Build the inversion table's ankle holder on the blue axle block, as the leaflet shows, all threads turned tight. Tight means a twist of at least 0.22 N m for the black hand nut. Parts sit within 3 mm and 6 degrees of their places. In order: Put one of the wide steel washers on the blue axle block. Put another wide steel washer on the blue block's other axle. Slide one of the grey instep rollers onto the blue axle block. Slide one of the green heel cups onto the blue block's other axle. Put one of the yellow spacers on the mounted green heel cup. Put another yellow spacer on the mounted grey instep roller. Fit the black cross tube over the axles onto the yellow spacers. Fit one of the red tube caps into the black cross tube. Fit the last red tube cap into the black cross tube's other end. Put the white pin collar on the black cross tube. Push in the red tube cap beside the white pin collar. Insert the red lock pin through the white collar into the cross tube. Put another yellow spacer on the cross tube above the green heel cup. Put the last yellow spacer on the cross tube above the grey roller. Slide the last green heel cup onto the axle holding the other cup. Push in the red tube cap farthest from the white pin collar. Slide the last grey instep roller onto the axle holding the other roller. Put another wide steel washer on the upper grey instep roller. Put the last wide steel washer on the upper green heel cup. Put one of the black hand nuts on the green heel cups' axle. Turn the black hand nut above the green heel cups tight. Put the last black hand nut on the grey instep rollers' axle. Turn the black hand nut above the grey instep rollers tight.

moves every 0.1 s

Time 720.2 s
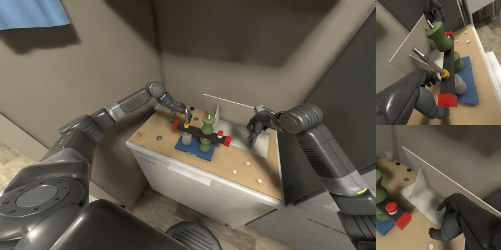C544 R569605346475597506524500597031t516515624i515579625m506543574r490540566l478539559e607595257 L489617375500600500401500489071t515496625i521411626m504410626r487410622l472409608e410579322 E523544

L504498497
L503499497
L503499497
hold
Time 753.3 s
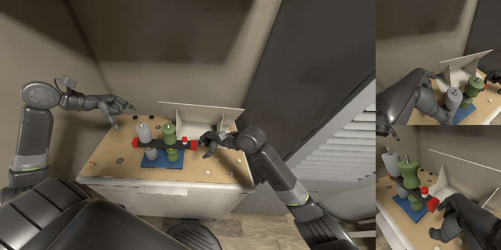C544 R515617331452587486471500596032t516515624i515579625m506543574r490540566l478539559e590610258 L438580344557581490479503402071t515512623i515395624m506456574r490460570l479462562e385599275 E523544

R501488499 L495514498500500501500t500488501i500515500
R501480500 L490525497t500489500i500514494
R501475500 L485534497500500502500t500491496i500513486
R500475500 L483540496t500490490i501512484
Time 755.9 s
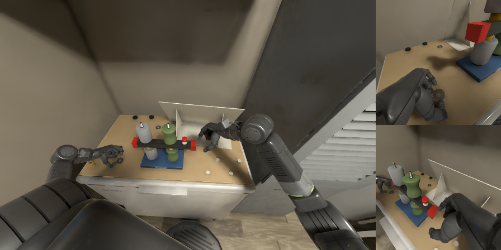C544 R515605331452587486471500596032t516515624i515579625m506543574r490540566l478539559e590605264 L407651338549587488477500403026t516481607i516425607m506456574r490460566l479461560e401619249 E523544

hold
hold
L501500500
L501501501
L502503501
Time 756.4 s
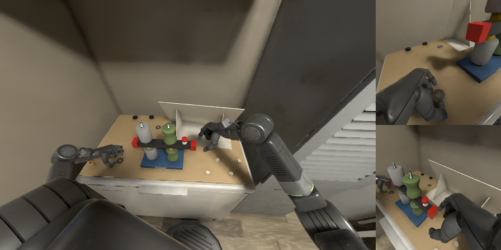C544 R515605331452587486471500596032t516515624i515579625m506543574r490540566l478539559e590605264 L407652338549587488477500403026t516481607i516425607m506456574r490460566l479461560e401619249 E523544

L502503501
L501504500
L501504500
L501504499
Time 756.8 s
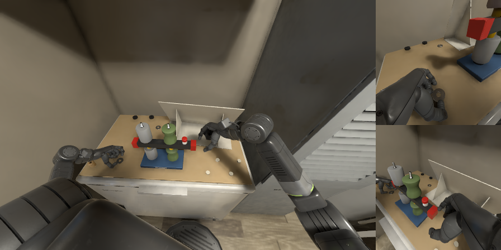C544 R515605331452587486471500596032t516515624i515579625m506543574r490540566l478539559e590605264 L407654339549587488476500403026t516481607i516425607m506456574r490460566l479461560e402619249 E523544

L501503499
L501503500
L501503500
L501502500
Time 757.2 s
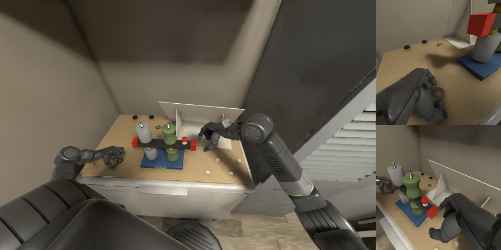C544 R515605331452587486471500596032t516515624i515579625m506543574r490540566l478539559e590605264 L407655339549587488477500403026t516481607i516425607m506456574r490460566l479461560e402620249 E523544

hold
L501499500
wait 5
Lt500495500i500505500
hold
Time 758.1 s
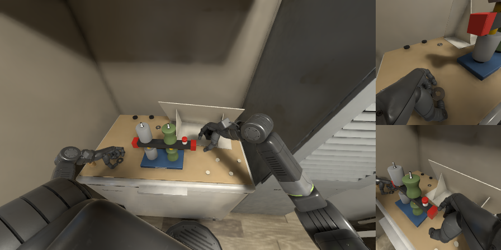C544 R515605331452587486471500596032t516515624i515579625m506543574r490540566l478539559e590605264 L407655339549587488477500403025t517481607i516426607m506456574r490460566l479461560e402620249 E523544

hold
Lt500498500i500505500
hold
Lt500497500i500505500
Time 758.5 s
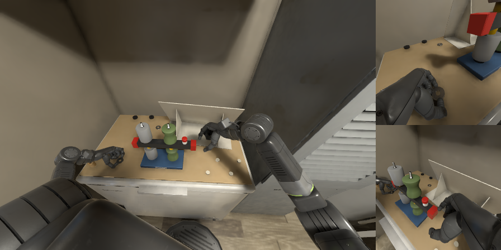C544 R515605331452587486471500596032t516515624i515579625m506543574r490540566l478539559e590605264 L407655339549587488477500403018t517477607i517432608m506456574r490460566l479461560e402620249 E523544

Lt500499500i500501500
Lt500498499i500503499m500500499l500500499
Lt500495498i501505498m500500497r500500497l500500498
Lt500493497i501508496l500500497
Lt500494498i501507497m500500497r500500497
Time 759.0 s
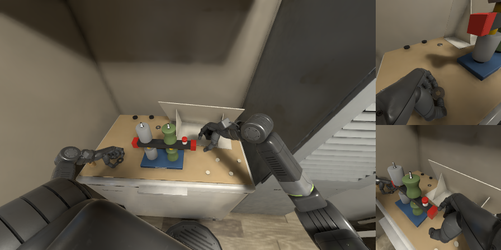C544 R515605331452587486471500596032t516515624i515579625m506543574r490540566l478539559e590605264 L407655339549587488477500403017t517476607i517432608m506456571r490460563l479461557e402620249 E523544

Lt500497498i501504498m500500497r500500497l501499497
Lt500498499m500500497r500500497
Lm500500497r500500497l500499498
Lm500500497r500499498l500500498
L501498500m500500497l500499498
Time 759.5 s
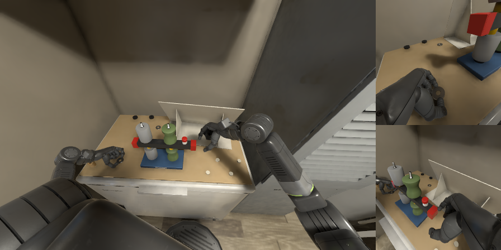C544 R515605331452587486471500596032t516515624i515579625m506543574r490540566l478539559e590605264 L407655339549587488477500403017t517476607i517432608m506456567r491460559l479460554e402620249 E523544

L501495500
L501490500i500504499m500499499r499499499
L502484499
L506476499
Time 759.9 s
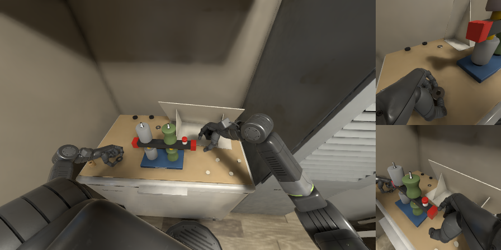C544 R515605331452587486471500596032t516515624i515579625m506543574r490540566l478539559e590605264 L408651338549587488477500403017t517476607i517432608m506455565r490459558l479459553e401619249 E523544

L513466500500501500500
L519458501500502500500
L523452501500503500500i501505498m500500499r500499499
L526450501500503500500t499497498l500500499
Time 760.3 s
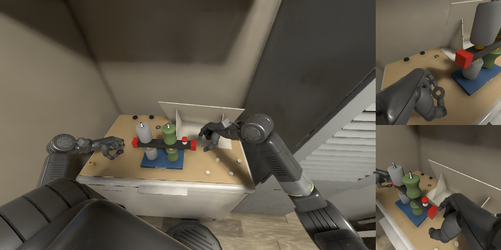C544 R515605331452587486471500596032t516515624i515579625m506543574r490540566l478539559e590605264 L415633339548587487474500404017t517476607i517432608m506455565r490458558l479459553e398617250 E523544

L527450501500503500500t499496498i501506498m500500498r500499498
L527450501499503500500t500495498i501507497r500499498
L527450501499503499500t500494497i501508496l500499499
L527450501500503499500r500499499
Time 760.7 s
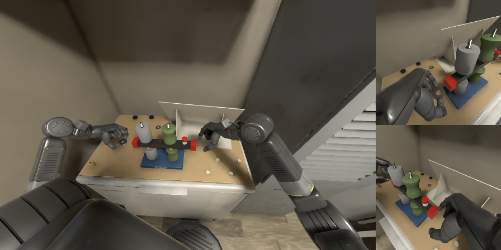C544 R515605331452587486471500596032t516515624i515579625m506543574r490540566l478539559e590605264 L425615339547587485470499405017t517476607i517432608m506455563r490458556l478459551e393612257 E523544

L527449501
L527450501500503500500
L528451501500503500500
L532456501500504499500
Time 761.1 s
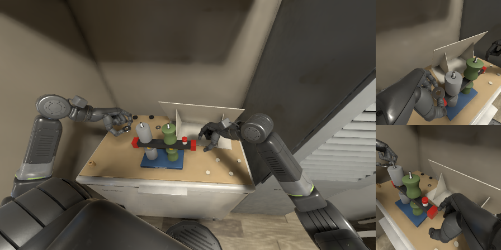C544 R515605331452587486471500596032t516515624i515579625m506543574r490540566l478539559e590605264 L438592340546587483466500406017t517476607i517432608m506455563r490457556l478458551e387604270 E523544

L537467501500504499500
L537477501500504500500
L530488501500503500500
L520495500500502499500
